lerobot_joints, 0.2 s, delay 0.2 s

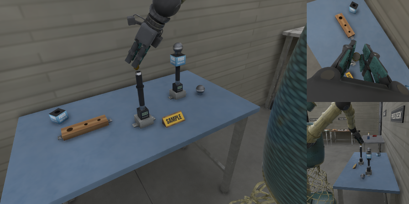R joints 134 29 53 126 76 47 79, 672 8 307, 54 21 -82, 38 -92 1, 21. Torso joints 595. Base. Camera 167 455 526, 58 -62 -53, -75 -66 -6
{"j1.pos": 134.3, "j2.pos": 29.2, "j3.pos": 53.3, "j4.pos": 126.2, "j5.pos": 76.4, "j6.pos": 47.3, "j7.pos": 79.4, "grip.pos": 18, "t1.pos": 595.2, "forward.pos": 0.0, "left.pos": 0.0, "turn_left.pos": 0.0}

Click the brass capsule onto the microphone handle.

{"j1.pos": 133.8, "j2.pos": 29.5, "j3.pos": 52.7, "j4.pos": 127.1, "j5.pos": 74.7, "j6.pos": 47.2, "j7.pos": 80.6, "grip.pos": 8, "t1.pos": 595.2, "forward.pos": 0.0, "left.pos": 0.0, "turn_left.pos": 0.0}
